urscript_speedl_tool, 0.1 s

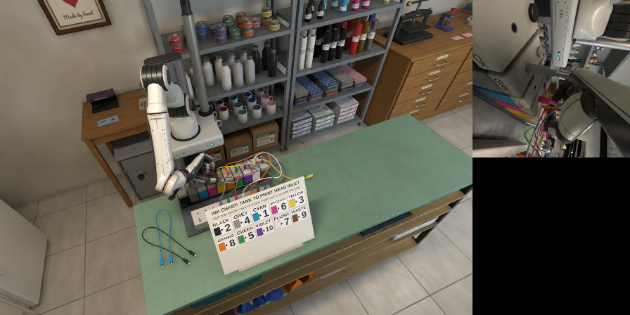R -148 974 816, 84 53 12, -14 -1 99, 0, tips 23 54 155, 26 80 157, 9 64 89, -15 61 79, -31 59 73. Base. Camera 1960, -5 73 69, 100 7 0

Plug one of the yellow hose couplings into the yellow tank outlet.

speedl(in_tool([0.003, 0.004, 0.005, 0.00, 0.00, 0.00]), a=5)
rq_move(254)
set_thumb([0.000, 0.000, 0.000])
set_index([0.000, 0.000, 0.000])
set_middle([0.000, 0.000, 0.000])
set_ring([0.000, 0.000, 0.000])
set_little([0.000, 0.000, 0.000])
set_base([0.000, 0.000, 0.00])
